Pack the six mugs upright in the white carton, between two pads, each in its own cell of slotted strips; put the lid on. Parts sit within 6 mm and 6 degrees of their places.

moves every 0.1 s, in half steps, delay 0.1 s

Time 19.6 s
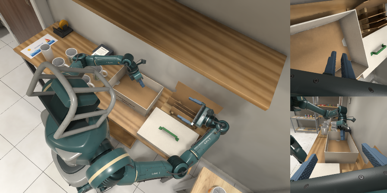C559 R574718368423521560554469579110e558721290 L524753420550583474524458412013e424728442

L550496478514530483500
L550496480515530481500
L550496480515530481500
L552496479513530480500
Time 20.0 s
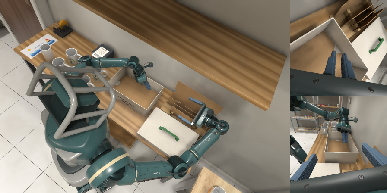C559 R574718368423521560554469579110e558721290 L535753416555578471497467406013e433730440

L550496478512528482500
L550496478515528481500
L550496478515530481500
L550498480514530483500
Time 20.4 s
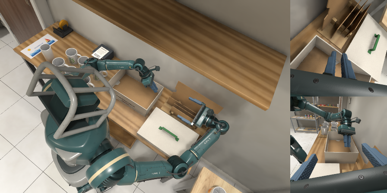C559 R574718368423521560554469579110e558721290 L546752411559573466472479406013e442731437

L550496480514530483500
L546496479514528483500
L541496481514526483500
L532498485509520486500
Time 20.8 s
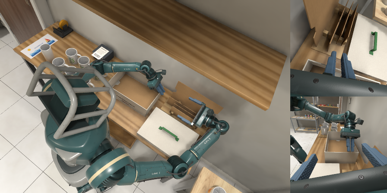C559 R574718368423521560554469579110e558721290 L555751407559570461452491413013e449730434

L521500490506512491500
L511500496503506497500
hold
hold
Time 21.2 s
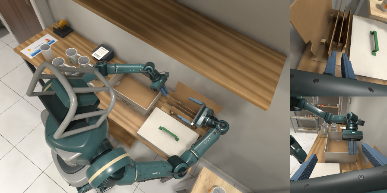C559 R574718368423521560554469579110e558721290 L560751405560568458442500418013e453730431

hold
L516514504502500498500
L534528505503500497500
L546538504503500497500
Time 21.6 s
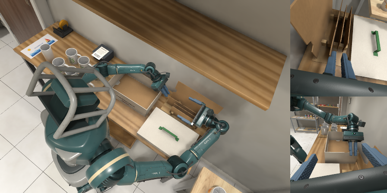C559 R574718368423521560554469579110e558721290 L563753405560568458442501418013e454730431

L551542503503500497500
L544540494
L534534485502500498500
L526528483
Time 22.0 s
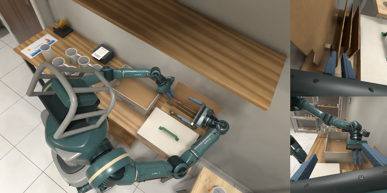C559 R574718368423521560554469579110e558721290 L572761404561567458442503419013e463731424

L522524486
L512514492
hold
hold
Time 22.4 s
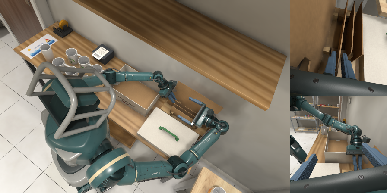C559 R574718368423521560554469579110e558721290 L576765402562567459442504419013e467731420

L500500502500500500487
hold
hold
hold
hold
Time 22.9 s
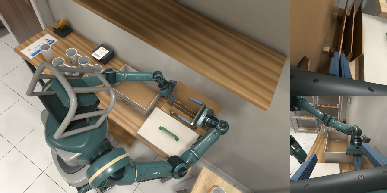C559 R574718368423521560554469579110e558721290 L576766402561567459442503419002e467731420

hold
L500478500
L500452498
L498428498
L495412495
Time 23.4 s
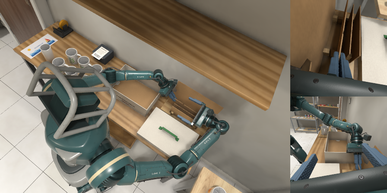C559 R574718368423521560554469579110e558721290 L576760402562567459442504419003e467729421

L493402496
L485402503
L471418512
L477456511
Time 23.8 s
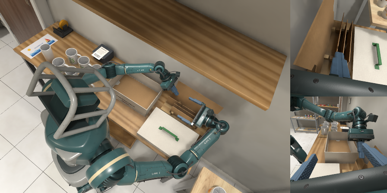C559 R574718368423521560554469579110e558721290 L574740401562567459442504419000e467721426

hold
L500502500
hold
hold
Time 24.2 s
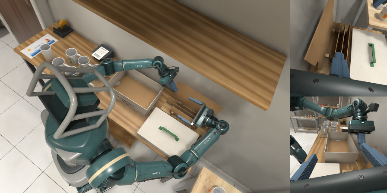C559 R574718368423521560554469579110e558721290 L571734403561567459442504419000e465719428

L497518505500500500514
L492538510
L486560515
L485572519
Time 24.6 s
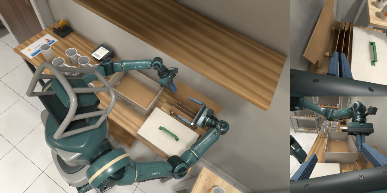C559 R574718368423521560554469579110e558721290 L570739404561567459442504419009e463721429

L492582517
L500582508498500502500
L516564493
L526546483
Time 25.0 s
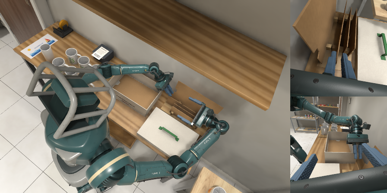C559 R574718368423521560554469579110e558721290 L569757407561567458442502419014e461730426

L529534480
L527530481
L524524485
L519520488
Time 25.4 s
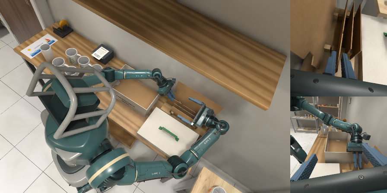C559 R574718368423521560554469579110e558721290 L574764403561567458442502419014e465730422

L510510494
L502502498
hold
L500500500500500500486
